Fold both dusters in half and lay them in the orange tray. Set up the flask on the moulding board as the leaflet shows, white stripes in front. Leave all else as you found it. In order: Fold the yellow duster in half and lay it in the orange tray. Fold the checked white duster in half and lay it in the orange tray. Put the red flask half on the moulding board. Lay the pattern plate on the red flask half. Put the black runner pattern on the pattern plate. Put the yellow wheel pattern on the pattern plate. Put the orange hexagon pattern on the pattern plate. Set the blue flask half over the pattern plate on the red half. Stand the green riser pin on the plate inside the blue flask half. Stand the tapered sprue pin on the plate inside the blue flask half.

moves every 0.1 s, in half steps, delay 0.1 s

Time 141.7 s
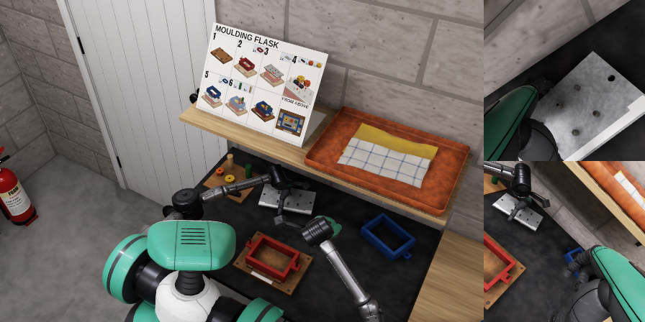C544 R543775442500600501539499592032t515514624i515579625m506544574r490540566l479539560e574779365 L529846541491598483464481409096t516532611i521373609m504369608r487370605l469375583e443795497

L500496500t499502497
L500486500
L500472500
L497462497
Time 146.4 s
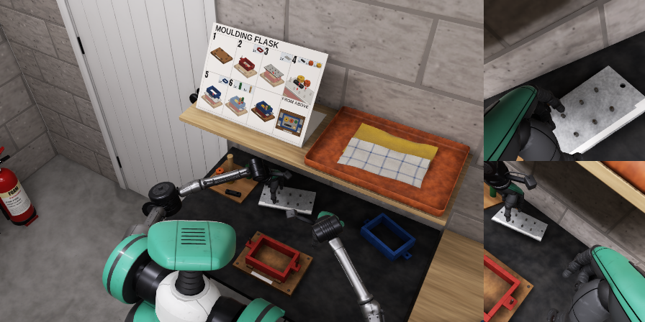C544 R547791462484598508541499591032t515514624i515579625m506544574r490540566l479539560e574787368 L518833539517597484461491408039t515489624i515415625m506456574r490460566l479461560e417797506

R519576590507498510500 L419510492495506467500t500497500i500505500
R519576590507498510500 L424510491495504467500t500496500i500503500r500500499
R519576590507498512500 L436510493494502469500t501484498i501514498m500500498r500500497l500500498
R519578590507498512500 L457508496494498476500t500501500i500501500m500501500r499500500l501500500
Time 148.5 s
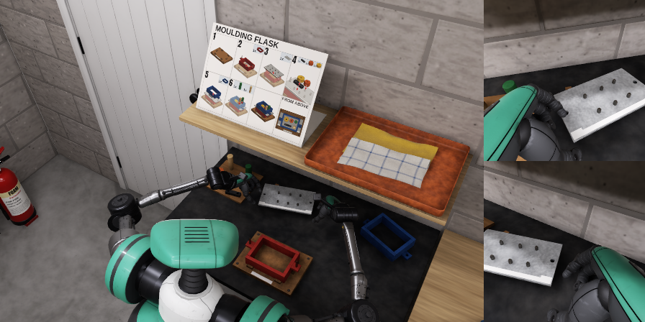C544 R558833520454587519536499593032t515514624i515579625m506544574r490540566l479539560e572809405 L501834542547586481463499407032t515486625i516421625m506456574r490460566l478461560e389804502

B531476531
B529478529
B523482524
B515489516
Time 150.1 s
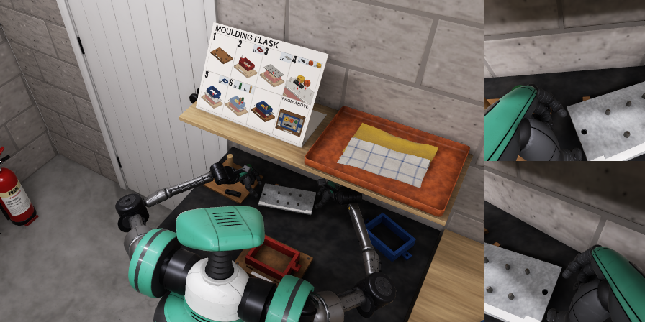C544 R561838536452587514528500596032t515514624i515579625m506544574r490540566l479539560e585810422 L502839552549586485471499404032t515486625i516421625m506456574r490460566l478461560e394805502

R498534499 L499536496
R496528501 L503530497
R493520502 L507520498
R491514502 L509514498
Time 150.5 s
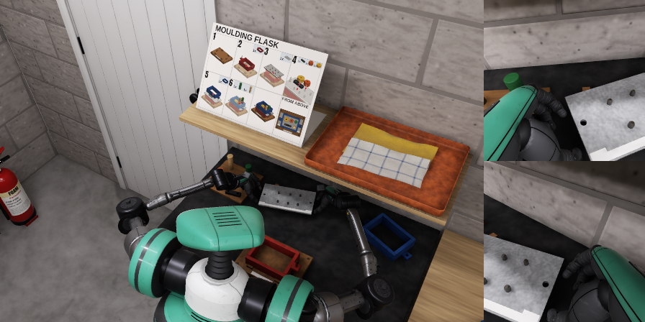C544 R560844537452587514528500596032t515514624i515579625m506544574r490540566l479539560e584813422 L503846552549586485471499404032t515486625i516421625m506456574r490460566l478461560e394808501

R489506501 L509506496
R489502503 L509502496
R489500503 L509498496
R491500504 L509498496
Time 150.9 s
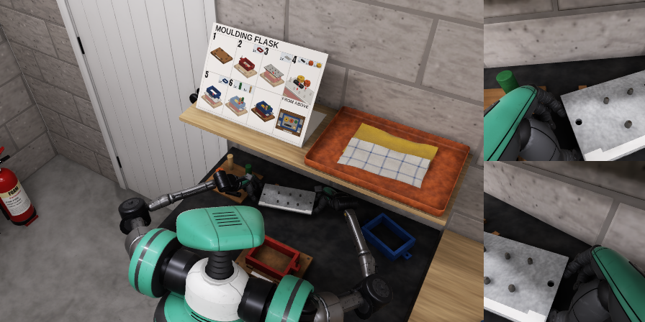C544 R558846537452587514528500596032t515514624i515579625m506544574r490540566l479539560e584814422 L505847551549586485472499404032t515486625i516421625m506456574r490460566l478461560e395809501

R494498500
L505498497
R496498499i501500500
Rt502500500 L502498499500500500500
L502498499t502500500
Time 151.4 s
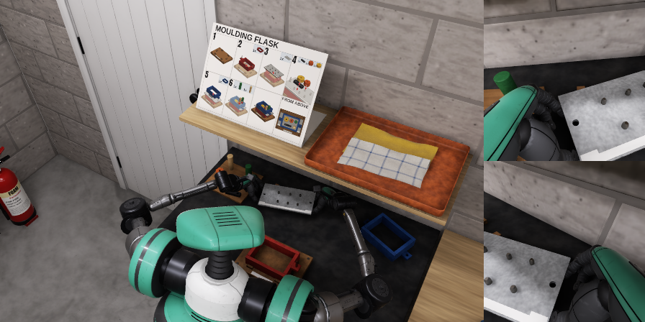C544 R557846537452587514528500596032t514515624i515579625m506544574r490540566l479539560e583814423 L505847551548586485472499404032t514486625i515421625m506456574r490460566l478461560e396809501

R496496501 L502496499
R496490501t503499500 L503490497
R496484499 L503484497
R496482499 L503482497t503500499
R496486499t503500501 L502484499
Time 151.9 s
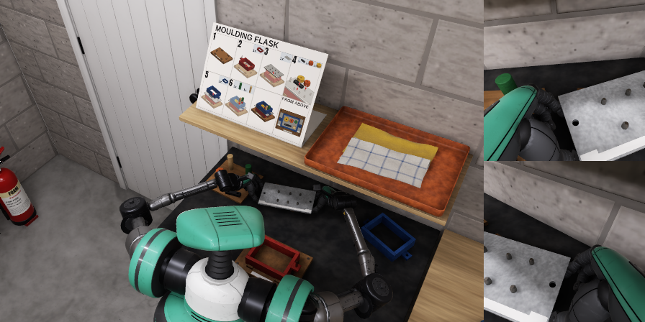C544 R557844537452587514528500596033t514514624i515579625m506544574r490540566l479539560e584813423 L505845551548586485472499404032t514485624i515421625m506456574r490460566l478461560e396809501

R496490501 Lt503501500
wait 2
L503498497
R495496496i502500501 L504496495
R495484482502502501500 L503484482500502500500t503500500
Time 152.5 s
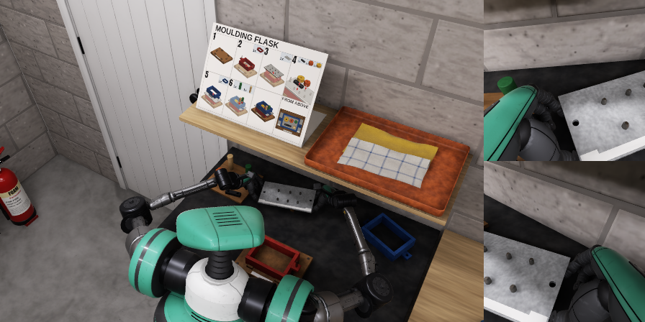C544 R557843537452587514528500596033t515514625i515579625m506544574r490540566l479539560e584813423 L505844551548586485472499404032t514486624i515421625m506456574r490460566l478461560e396808501

R491470464502504501500 L500470469502504501500
R489460449502504501500t503500500i501499500 L499460458502506499500
R489458443500504500500 L501458452501506498500t503500501e484482500
R489462441499506502500 L502462449500508500500
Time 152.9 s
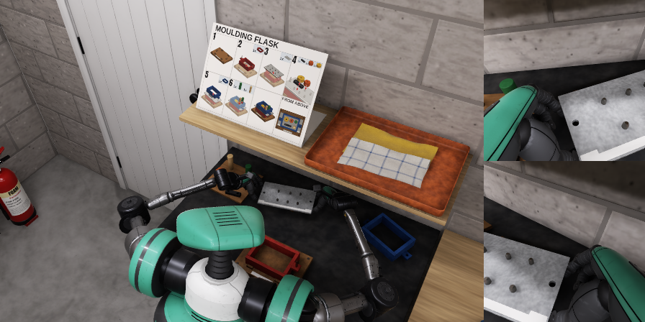C544 R557839532453587516530499595033t515514625i516580626m506544574r490540566l479539560e587812417 L505840547548586485470500405032t515486624i515421625m506456574r490460566l478461560e394807501

R490464439499506502500t502500499 L502464449500508500500
R489466437500506500500t502501499 L500466446500508500500
R487466434500504500500i500499499 L501466444500508500500
R487470434500504500500 L499468444500508500500t503500500
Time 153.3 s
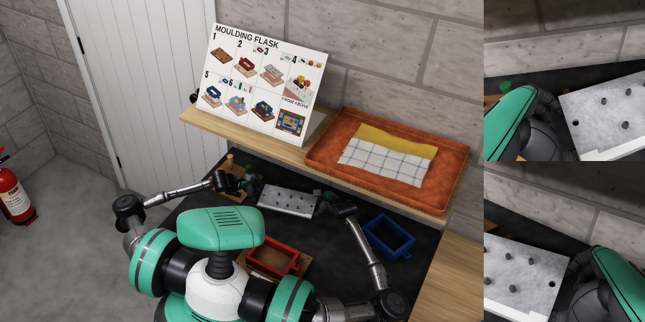C544 R556832520453587519535499594033t515514624i516579626m506544574r490540566l479539560e592809407 L505833537547586483466500406032t515486625i515421625m506456574r490460566l478461560e391804501

R489470435499506502500 L500470446500508500500
R489470435499506502500 L500470446500508500500
R489472435500506500500 L500470446500508500500
R489474441500506500500t502500501 L500472448501506498500
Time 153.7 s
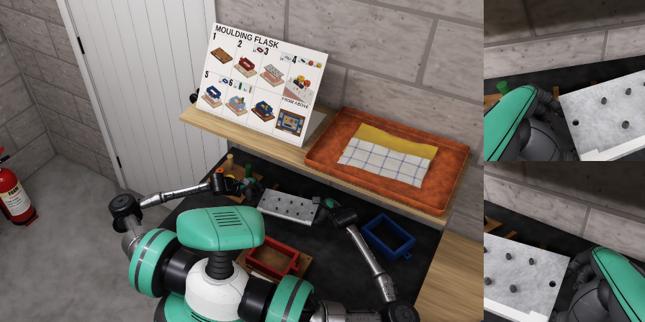C544 R554825505454586521540498592032t515515624i515579625m506544574r490540566l479539560e595802392 L504827525546587481461501408032t515486625i515421625m506456574r490460566l478461560e388802500

R490478447i500500501 L500478456500506500500
R492486469 L501486473t503499500
R493494488500500500500 L503494488498502499500
R496498499t502500500 L503498497
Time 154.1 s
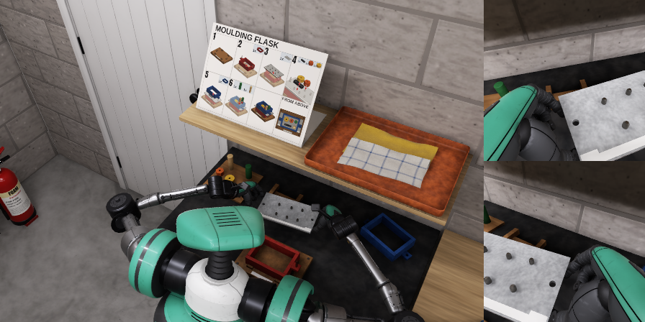C544 R553822497455586522542498591033t515514625i515579626m506544574r490540566l479539560e596798385 L504823518546587480458501409032t515486625i515421625m506456574r490460566l478461560e388802500

Lt503500499
hold
L501498496i500499501
B499500499
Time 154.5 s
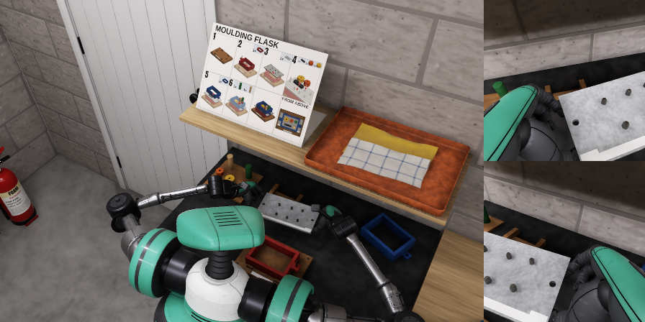C544 R553822497455587523542498591033t515514625i514579626m506544574r490540566l479539560e596798385 L504823518546586479458501409032t515486624i515421625m506456574r490460566l478461560e387802499

B498501499
Ri501500500 Lt502500501i501500500 B497501499
B497502498
Li501501499 B496502497
